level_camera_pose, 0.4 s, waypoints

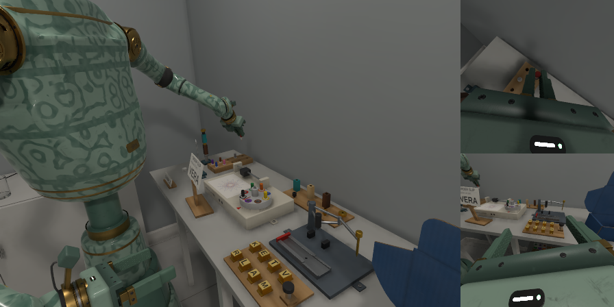R -174 369 412, 77 8 63, 63 -25 -74, 110. L 22 382 1297, 37 77 51, 81 1 -59, 10. Base. Camera 543, -3 35 94, 100 8 0
R456592353577508563563475426110 L506596574537577551581501441010 B500500500

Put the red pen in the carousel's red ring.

L505591537537577551581501441000
